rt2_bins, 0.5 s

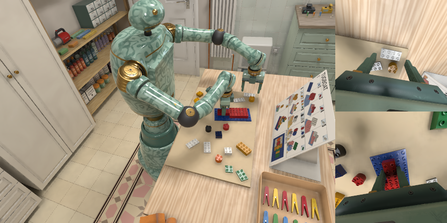R 464 -26 41, 0 0 -100, -22 98 0, 30. L 587 173 57, 1 0 -100, 100 -2 1, 78. Base. Camera 559 -859 834, -34 65 -68, 93 36 -13

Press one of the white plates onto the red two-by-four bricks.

0 129 128 116 128 128 128 255 128 128 128 128 128 128 74 128 128 128
